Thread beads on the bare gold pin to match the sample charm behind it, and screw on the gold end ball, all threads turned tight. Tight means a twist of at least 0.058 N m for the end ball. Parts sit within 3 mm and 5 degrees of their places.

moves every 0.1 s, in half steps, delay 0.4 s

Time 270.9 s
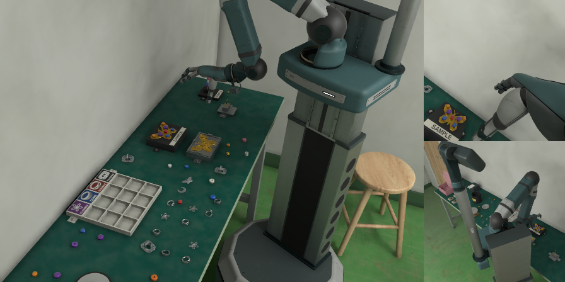C538 R501720605454588515420452535096t515488623i521606624m504606625e522604601

hold
B499500505
B497500516
B494500533
B490500549
R501500498 B488499562
B486499570
R500500498 B485499574
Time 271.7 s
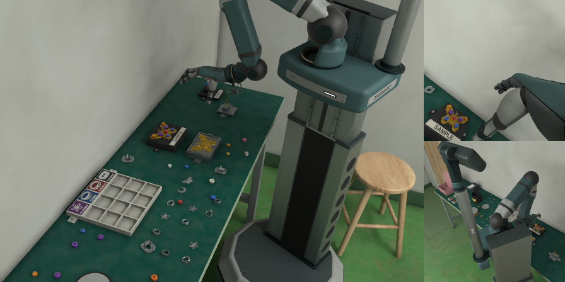C538 R500720602454588513418452532096t515488623i521606624m504606625e522604599

B485499573
R500500500500500500500 B487499568
R500500500 B488499560
B490499547
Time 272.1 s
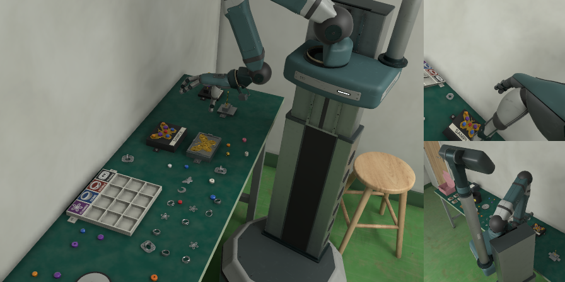C538 R502720586452588504414452515096t515488623i521606624m504606625e524604587

B493500532
R500500502 B498500515
B504500504
R498500500 B512500499
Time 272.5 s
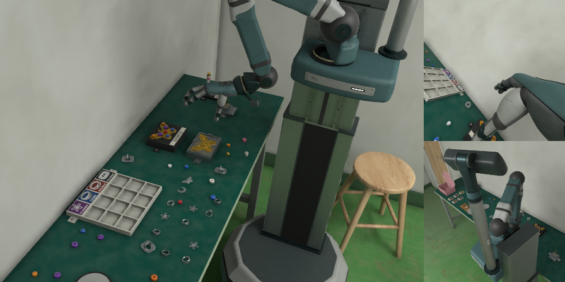C538 R507720572452588496412452500096t515488623i521606624m504606625e528604577

B523500499
B534500500
B544500500
B552500500
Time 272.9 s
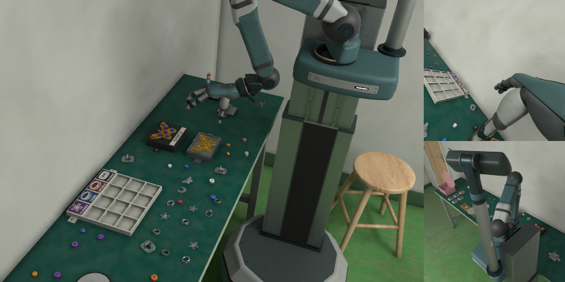C538 R507720569452588494412452498096t515488623i521606624m504606625e528604574

B559500500
B564500500
B568500500
B571500500
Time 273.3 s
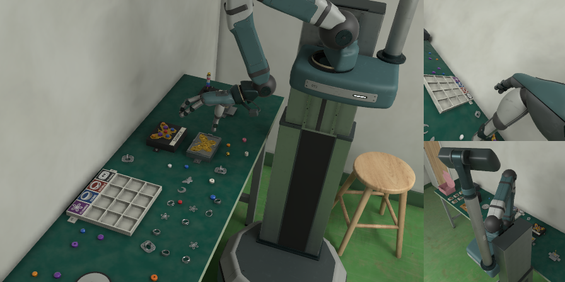C538 R502720553452588494412452498096t515488623i521606624m504606625e523604558

B573500500
B572500500
B569500500
B564500500
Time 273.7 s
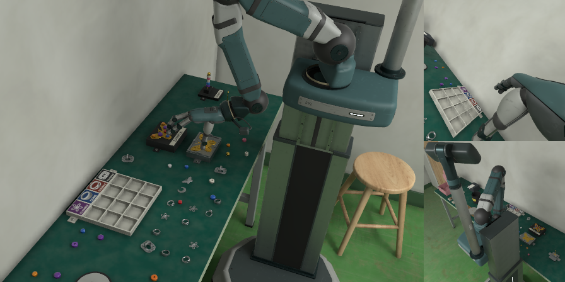C538 R492720527452588494412452498096t515488623i521606624m504606625e514604532

B558500500
B551500500
B542500500
B533500500
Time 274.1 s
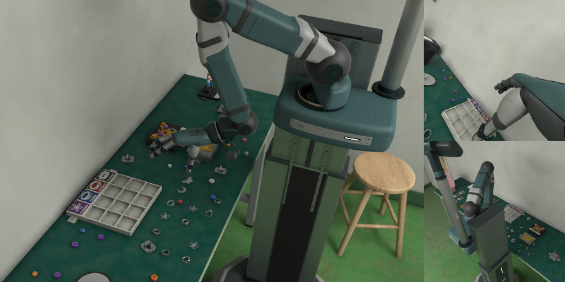C538 R483720500452588495412452498096t515488623i521606624m504606625e504604505

B523500500
B512500500
B504500497
B500500490
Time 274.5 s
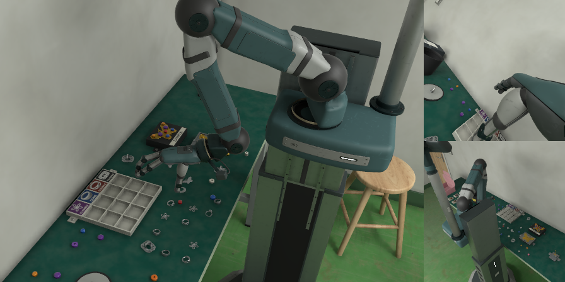C538 R477720483452588495412452498096t515488623i521606624m504606625e498604488

B500500479
R500500500500500500500 B501500468
B503500458
B503500450
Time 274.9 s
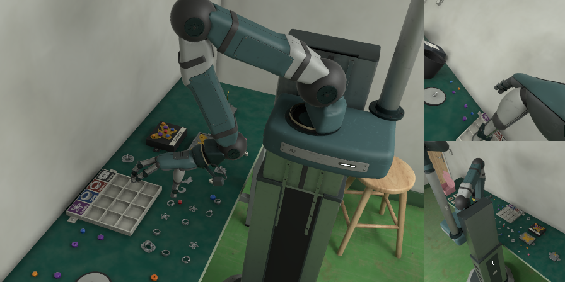C538 R475720481452588495412452499096t515488623i521606624m504606625e497604486

B503500442
B503500434
R500500502 B504500427
B504500422
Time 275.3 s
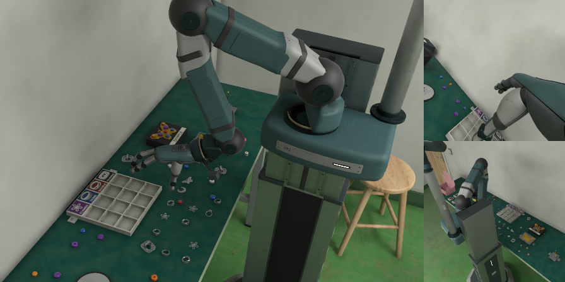C538 R473720492452588500413452509096t515488623i521606624m504606625e495604494

B505500419
B505500416
B505500414
B504500414
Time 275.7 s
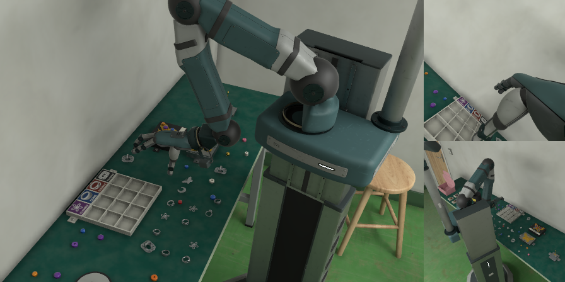C538 R472720512453588510416452526096t515488623i521606624m504606625e494604510

B504500415
B504500418
B504500422
B504500428
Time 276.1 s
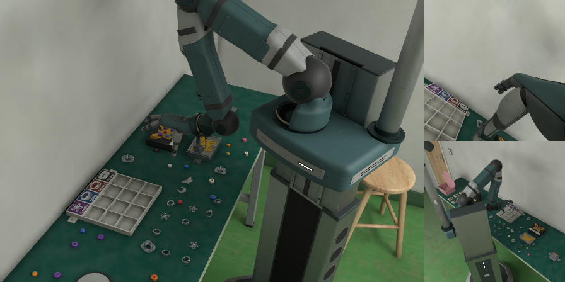C538 R476720535457588521425452545096t515488623i521606624m504606625e497604529

B504500434
B504500441
B503500449
R500500500 B502500459
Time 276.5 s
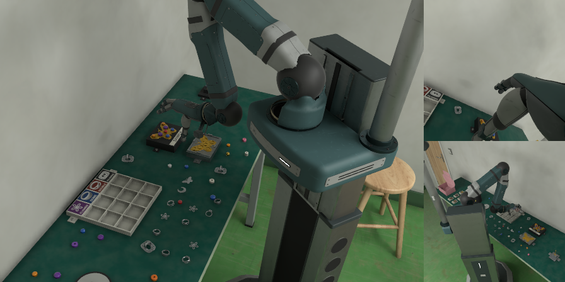C538 R485720556463588530437452561096t515488623i521606624m504606625e504604545

B502500469
R500500500 B501500479
R498500499 B501500490
hold
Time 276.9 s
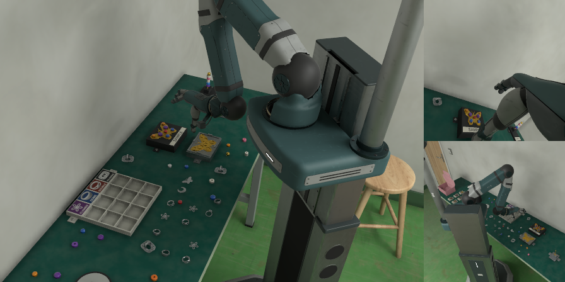C538 R493720568468588535447452570096t515488623i521606624m504606625e510604554

hold
hold
hold
R500502500
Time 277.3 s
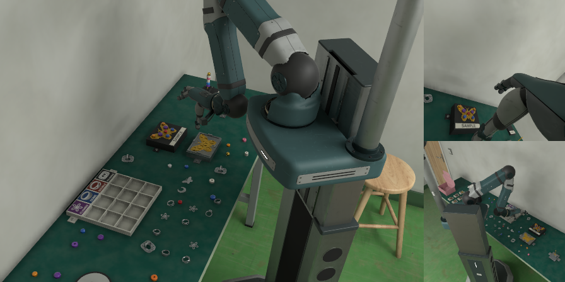C538 R496720571469588537449452572096t515488623i521606624m504606625e512604557

R500512500e500512500
R500528500e500528500
R500544500e499544502
R500554500e496556505
R500552500e497552503
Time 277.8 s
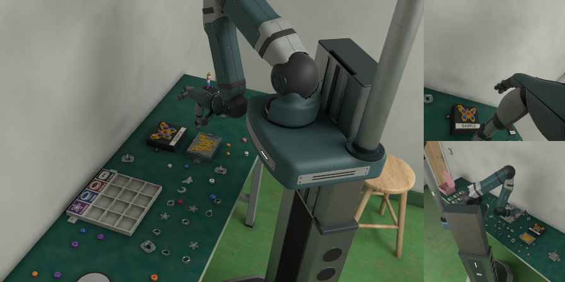C538 R496721571469588537449452572096t515488623i521606624m504606625e512605557

R500548500e499548502
R500542500e500542500
R500538500e501540498
R500532500e504530495
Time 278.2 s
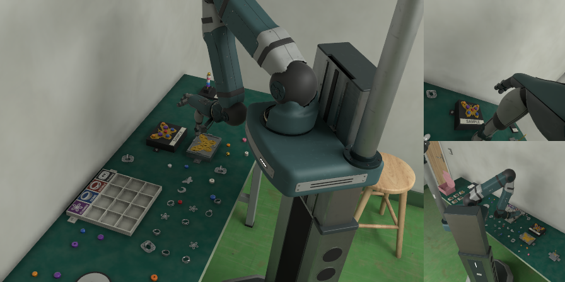C538 R496730571469588536449452572096t515488623i521606624m504606625e511616557

R500518500e505516494
hold
hold
hold
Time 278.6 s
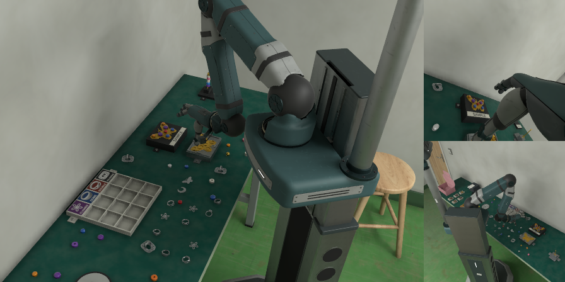C538 R495739571469588537449452572096t515488623i521606624m504606625e512624557

R500502500
hold
Rm500497500
Ri498500500m500480498
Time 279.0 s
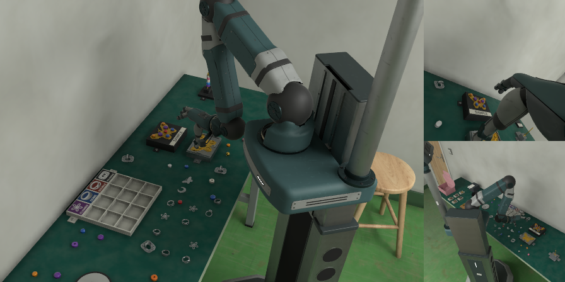C538 R496740571469588537449452572096t515488623i521606624m504606625e512624556

Ri496500500m500453483
Ri495500500m502444459
Rm502461454
Ri498500500m502484467
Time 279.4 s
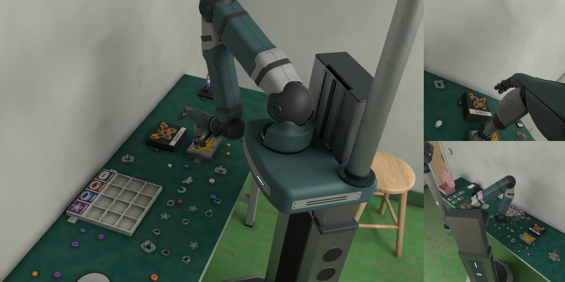C538 R496740571469588537449452572096t515488623i521606624m504600625e512624557

hold
hold
R494502501491498492500t500502501i499498501
R494502501490498490500t500512501i499489501
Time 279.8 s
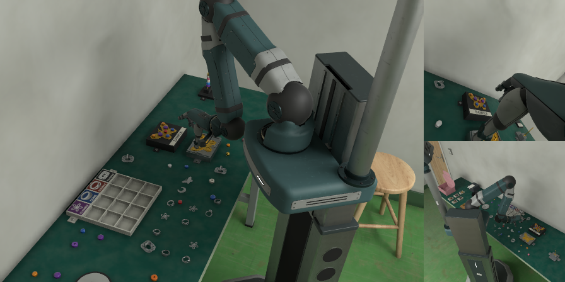C538 R496740571469588537449452572071t515488623i516604624m506544579e512624557

Ri500488501
R500500500498500499500t500512501i500488499
Rt500507499i500489490
Rt500504497i501486482
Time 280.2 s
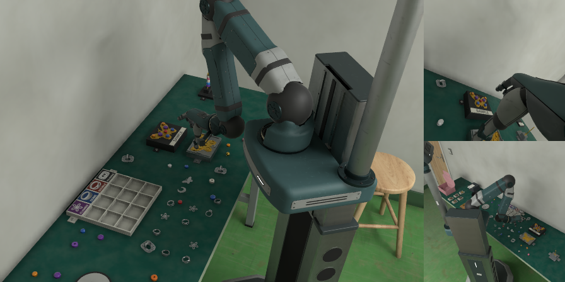C538 R495741571472590533447457573067t515490624i515601625m506543575e513620555

Rt500506493i501489485
Rt500511486i501492492
Rt500510484i500497498
Rt500511488i500497499
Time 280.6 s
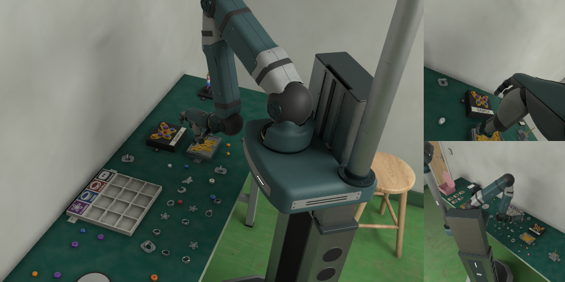C538 R495741571472591532447458573044t515503624i515582616m506543575e513620555

Rt500502501i501495499m500500499
Rt500499500i500499500
R498500499t500503498i500498500
R489500491500496500500t500500496i500502500
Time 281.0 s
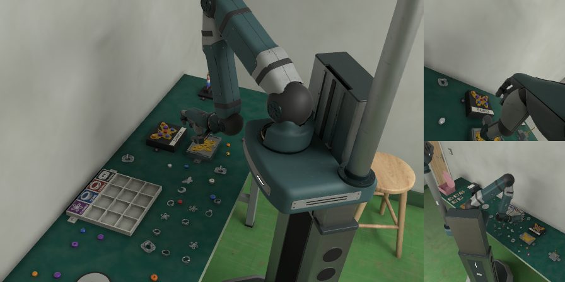C538 R495741571472591532447458573027t516516608i516574608m506543575e513620555

R474502481500490500500t501502498
R451502465498482499500t501502499
R430502450497476497500
R416502439497470495500
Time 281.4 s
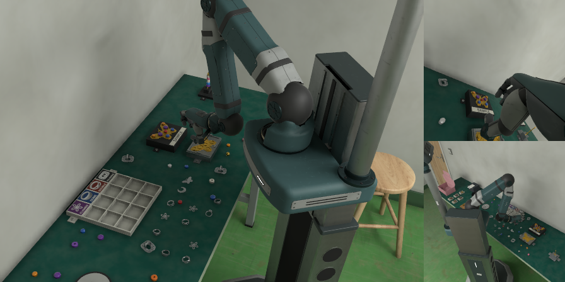C538 R494741571472591532446458573024t516519607i517572607m506543574e512620554

R410504433495468493500
R409504431494468492500
R410504426492470491500
R413504423492470488500
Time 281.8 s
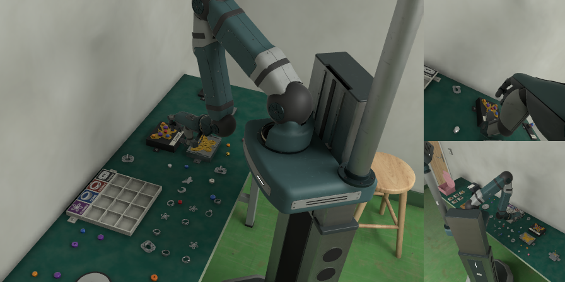C538 R482741561470592526434460564023t517521606i517574607m506543574e505618546

R414506419493470486500
R415508417493470486500
R419510413495472488500
R425510412496472486500
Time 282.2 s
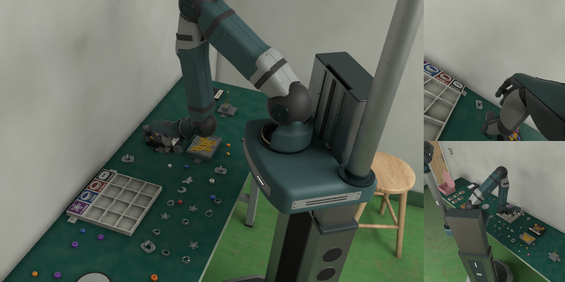C538 R464743547472595515419468550022t517521606i517574607m506543574e498614532

R426510411496472486500
R428512408496474486500
R431514404497474487500
R436514401497474487500
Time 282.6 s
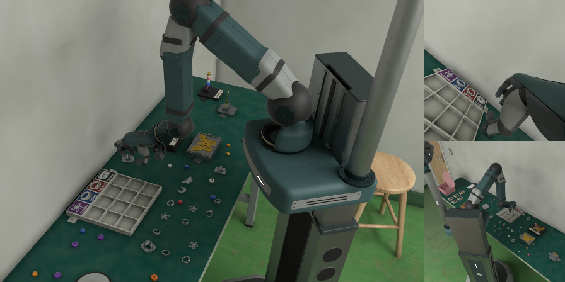C538 R448745530479598507408478533022t517521606i517574607m506543574e493612518

R440514399499476489500
R443516399499476492500
R446518399499478494500
R449518398499478494500
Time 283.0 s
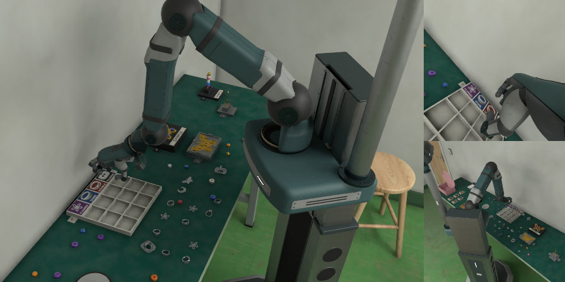C538 R434748511488599502402488515022t517521606i517574607m506543574e489613506

R453518399498480496500
R459516412498484499500
R467512426500486500500
R478508448500490500500
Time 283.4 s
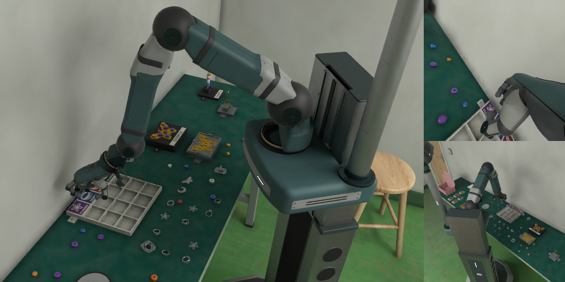C538 R423751491494600500400494499022t517521606i517574607m506543574e485618495

R485504465500494500500
R492504481
hold
hold
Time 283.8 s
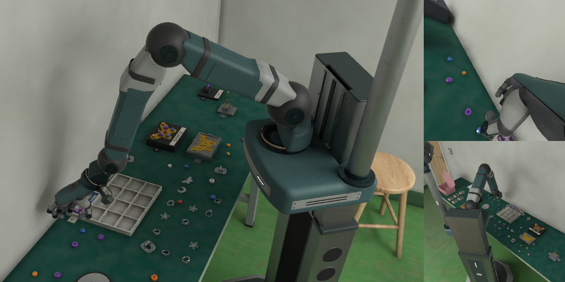C538 R416754476495600500401495489022t517521606i517574607m506543574e483623487

hold
hold
R503508500
R503522500
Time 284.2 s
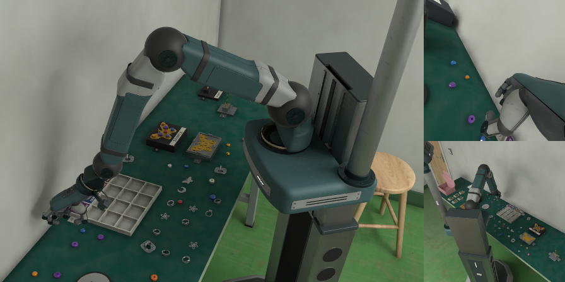C538 R415755474495600499401495488022t517521606i517574607m506543574e483624486

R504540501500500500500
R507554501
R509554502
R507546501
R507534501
